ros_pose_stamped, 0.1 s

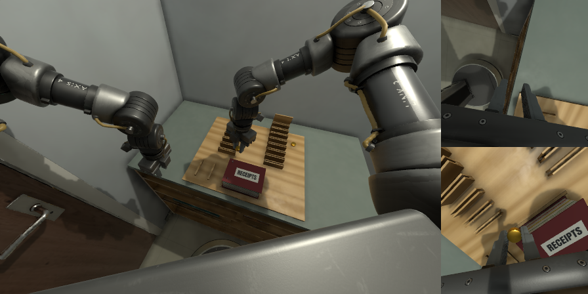R 499 -161 117, 1 -1 -100, -82 -57 0, 23. L 451 160 110, 7 12 -99, 87 -50 0, 26. Base. Camera 125 -14 612, 62 -11 -78, -18 -98 0
right_pose: {position: {x: 0.4987, y: -0.1613, z: 0.1167}, orientation: {x: 0.885, y: -0.465, z: 0.004, w: 0.001}}
right_gripper: {position: 0.0234}
left_pose: {position: {x: 0.4510, y: 0.1597, z: 0.1103}, orientation: {x: -0.863, y: -0.501, z: -0.061, w: 0.033}}
left_gripper: {position: 0.0259}
base: {forward: 0.0000, left: 0.0000, turn_left: 0.000}

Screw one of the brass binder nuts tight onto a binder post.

right_pose: {position: {x: 0.4711, y: -0.1384, z: 0.1176}, orientation: {x: 0.963, y: -0.270, z: 0.000, w: 0.002}}
right_gripper: {position: 0.0002}
left_pose: {position: {x: 0.4506, y: 0.1597, z: 0.1105}, orientation: {x: -0.863, y: -0.501, z: -0.061, w: 0.033}}
